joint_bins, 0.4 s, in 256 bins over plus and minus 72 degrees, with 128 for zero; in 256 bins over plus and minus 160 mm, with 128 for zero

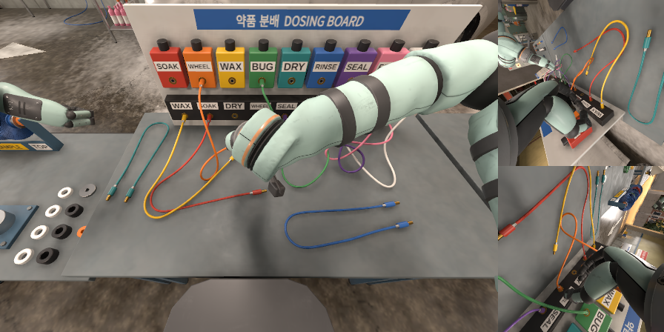R joints 108 41 -85 128 76 -98 52, 457 -6 1011, 69 -41 -59, 31 91 -28, 25, tips 13 11 104, 16 48 92, 4 49 105. L joints 16 80 19 116 128 -81 -72, 473 349 1075, 81 1 -59, 19 94 27, 0, tips 15 -31 91, 15 -47 92, 5 -37 63. Torso joints 215. Base. Head 0 45. Camera 155 2 1327, 58 0 -81, 0 -100 0

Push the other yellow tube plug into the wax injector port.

114 109 115 115 108 125 140 77 128 128 128 128 128 128 128 128 128 128 128 128 128 128 128 128 0 128 128 128 128 128 128 128 128 128 128 128 128 128 128 128
